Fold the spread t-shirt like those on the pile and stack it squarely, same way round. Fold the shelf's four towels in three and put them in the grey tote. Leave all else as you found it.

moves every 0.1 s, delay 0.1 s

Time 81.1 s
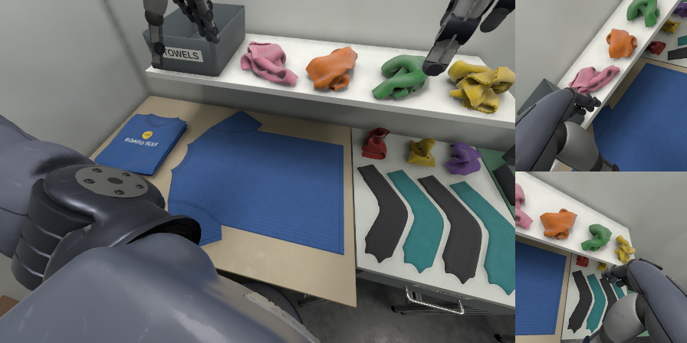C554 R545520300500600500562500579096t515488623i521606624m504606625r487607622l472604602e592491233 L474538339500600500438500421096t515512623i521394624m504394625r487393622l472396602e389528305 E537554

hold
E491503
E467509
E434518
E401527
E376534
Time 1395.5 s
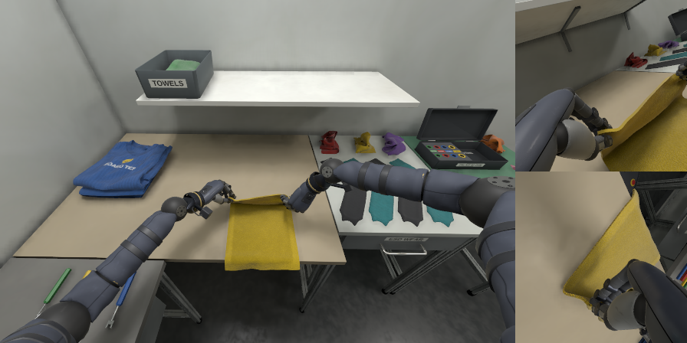C543 R533649368463563568467559426000t516545623i522552626m505549625r488547622l473549609e604570302 L477648370550582528467548419000t515462625i522447626m506449626r487453622l472451609e407622269 E500543

R501507483503499498500 L501508482513504499500
R501507485503499497500 L501507484512504500500
R501507487503499497500 L501509486510503500500
R500506490 L500508490509502500500e507511483
R500506491502499499500 L502506490508502500500e522523475
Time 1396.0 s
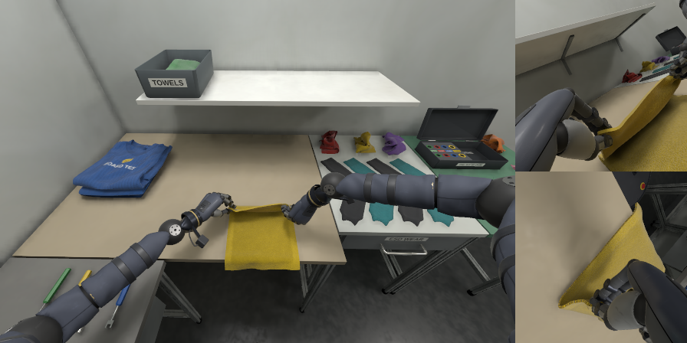C543 R534652360465561571471565430000t516545623i522552626m505549626r488547622l473549609e608567299 L478652362553574542463565434000t516462625i522447627m506449626r487453622l472451609e399620262 E500543

R501507490502499498500 L502506489509503500500e533528469
R502509487503499497500 L501510486511503500500
R501510486504499497500 L500512485513503500500
R501511487504498497500 L500513485512503500500
R500509489 L500511488511503500500
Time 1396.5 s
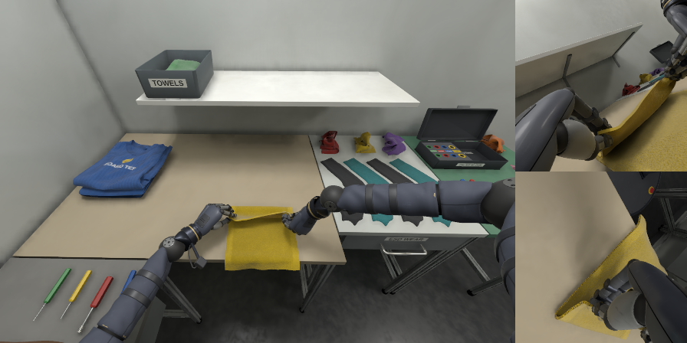C543 R534656355466559573474569433000t516545623i522552626m504550626r488547622l473549609e608567298 L478656356556565552461575447000t516462625i522447627m506449626r487453622l472451609e416633246 E500543

R500507492502499498500e499499501 L500509492508502500500
R500504496 L500506495505501500500
L500502497
hold
hold
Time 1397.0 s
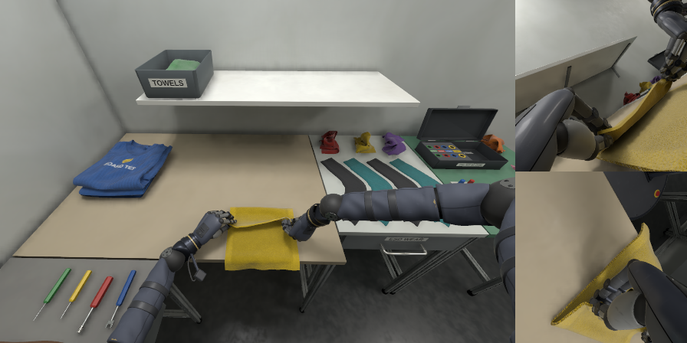C543 R534659351466557575477572434000t516545623i522552626m504550626r488547622l473549609e608567298 L478660352557558558460582459000t516462625i522447627m506449626r487453622l472451609e425637241 E500543

Rt504529484i497480491
Rt503522488i497483492m500495496r500504500l499503501 Lt503470486i497518492m499506496r500496500l499497500
Rt501503497i499500499m500506499r500511501l498511501 Lt501490495i499503498m498495499r500490501l499492501
Rt500485501i500512499m500514500r500515500l499518501 Lt499508499i498495498m498485500r500482500l500482500
Rt500480502i499515499r500516500l500515500 Lt499513500i496491498m499485500l501483500
Rt500479502i499515498m500515500l501508499 Lt500515501i498484499m499487500
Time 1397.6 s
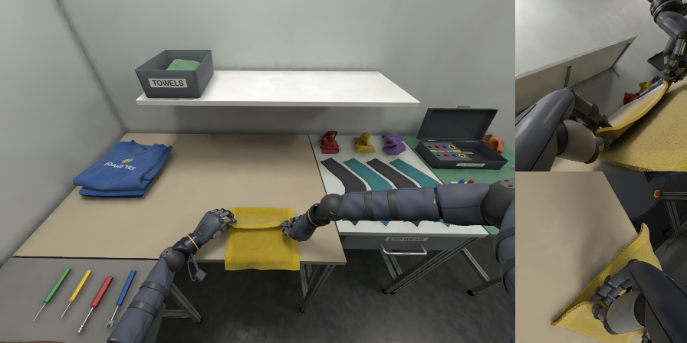C543 R534659351466557575477572434000t515543622i522556626m504556625r487556622l471558610e608567299 L478660352557558558460582459001t515461624i523445626m504444625r487444622l471443610e425637241 E500543

Rt500490501i499508500m500508500r500507500l501506499 Lt500509500i499488500m500495500r500495500
Rt500498500i500502500m500504500 Lt500502500i500494501m500499500l500498500
Lm500501500
R501500497m500499500l500501500 L498500498i500502500
R502500494 L495500496
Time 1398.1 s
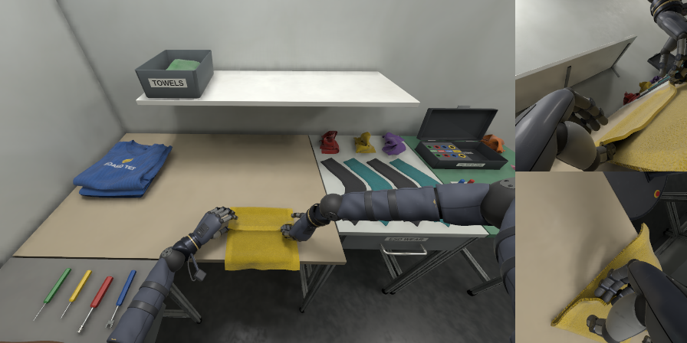C543 R534659351466557575477572434028t515526624i521568625m504568625r487568622l472570609e608567299 L478660352557558558460582459026t515474624i521432626m504433625r487433622l473431609e425637241 E500543

R504500490 L492500492i500501500
R506500486 L489499489
R509498483 L486497487
R512496482 L485496486
R514492484 L486493486
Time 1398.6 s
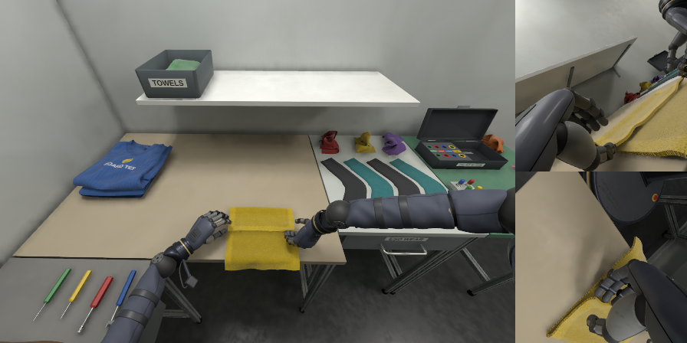C543 R537659344466557575477572434027t515526624i521568625m504568625r487568622l472570609e613567295 L473659347557558558460582459025t515473624i521433625m504433625r487433622l473431609e422636236 E500543

R515489485 L486492486
R512489488499501502500 L489492487500499500500
R508489491499502503500 L494492489500498500500
R506490492498503505500 L497493491501496500500e497498486
R506491493497504506500 L497494491501496499500
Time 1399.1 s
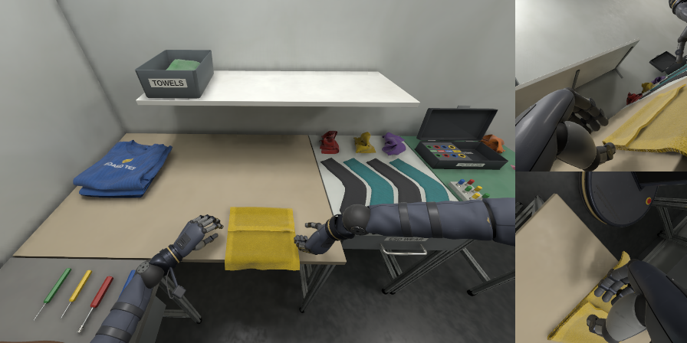C543 R544653337466557575474570434027t515526624i521568625m504568625r487568622l472570609e621564287 L467655340556558559460582458025t515473624i521433625m504433625r487433622l473431609e417634228 E500543

R506491493497505506500 L498494490501496499500
R505490494497505506500 L499493491501495499500
R504491495497505506500 L499494492501495499500
R504491495498504506500 L499494493501495499500
R503492495498504505500 L499494494501496500500
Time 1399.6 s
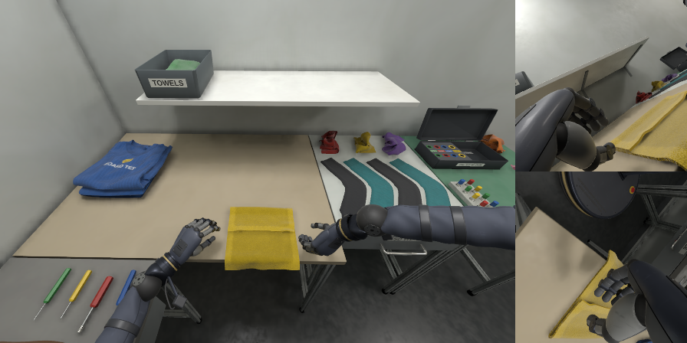C543 R546648334466557575460563433027t515526624i521568625m504568625r487568622l472570609e626562280 L466651336551556565466583456025t515473624i521433625m504433625r487433622l473431609e419634220 E500543

R502492496497505505500 L499495494501496500500
R502493497497504506500 L500496495501496499500
R502494498498503505500 L500497497501496499500
R501496499498503504500 L500497498501497499500
R500497500 L500498499500498500500
